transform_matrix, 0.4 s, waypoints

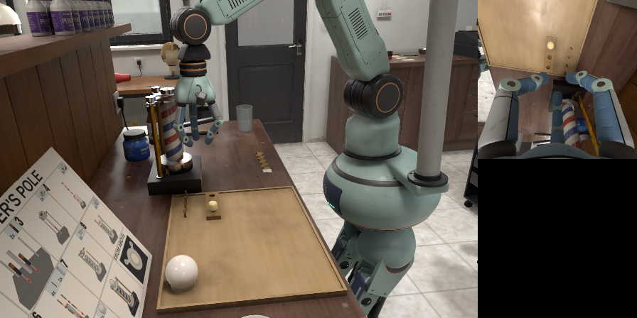R 479 148 205, 1 0 -100, 94 -34 1, 33, tips 0 -24 146, 21 12 146, -21 13 146. Base. Camera 454 982 494, -8 -92 -39, -99 10 -3
matrix: 0.342 0.940 0.012 0.479 0.940 -0.342 0.001 0.148 0.005 0.011 -1.000 0.205; gripper: 0.033; thumb: 0.000 -0.024 0.146; index: 0.021 0.012 0.146; middle: -0.021 0.013 0.146
base: 0.000 0.000 0.000

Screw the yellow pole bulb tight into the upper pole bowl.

matrix: -0.170 0.985 0.011 0.458 0.985 0.170 0.004 0.175 0.002 0.011 -1.000 0.136; thumb: 0.000 -0.025 0.146; middle: -0.022 0.013 0.146
